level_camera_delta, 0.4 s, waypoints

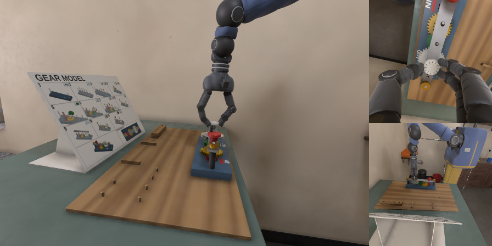R 122 147 664, -1 100 0, -100 -1 -5, 28, tips 0 -25 175, 15 26 177, -15 24 177. Base. Camera 272, 1 24 97, 100 -6 0

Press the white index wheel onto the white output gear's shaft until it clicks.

R500515499500500500485t500536482i500470488m500470488 B500500500
